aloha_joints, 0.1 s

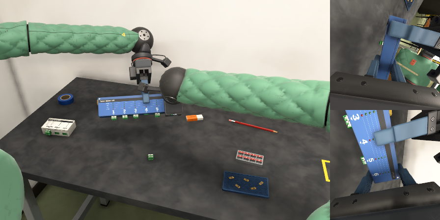R joints 120 42 -109 121 69 -55 156, 766 -57 135, 65 29 -70, 65 28 71, 60. L joints 117 25 -115 83 -21 93 -17, 746 14 144, -64 -29 -71, -64 -29 71, 28. Torso joints 452. Camera 14 -279 627, 80 25 -55, 29 -96 -1
[2.035, 0.432, -2.010, 1.448, -0.372, 1.630, -0.297, 0.25, 2.097, 0.738, -1.901, 2.107, 1.200, -0.964, 2.721, 0.55, 0.452]

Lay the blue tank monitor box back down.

[2.036, 0.431, -2.010, 1.445, -0.370, 1.634, -0.297, 0.50, 2.108, 0.736, -1.912, 2.107, 1.204, -0.956, 2.724, 0.46, 0.451]
